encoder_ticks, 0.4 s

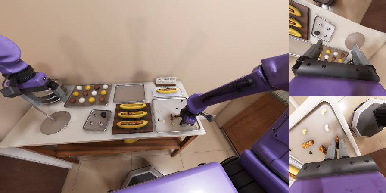R joints 163 22 -9 139 -36 -31 -29, 342 -308 43, 1 0 -100, -88 48 -1, 13. L joints 168 16 0 98 7 -84 27, 480 320 265, 0 0 -100, 0 100 0, 94. Torso joints 677. Base. Camera 128 -18 591, 65 -15 -75, -22 -98 0
3908,2299,1947,3625,1642,1697,1723,13,3964,2235,2053,3167,2127,1096,2356,94,677,0,0,2048

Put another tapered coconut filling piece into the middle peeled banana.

3954,2230,2071,3582,1853,1573,1665,12,3963,2236,2053,3165,2127,1095,2355,94,676,0,0,2048
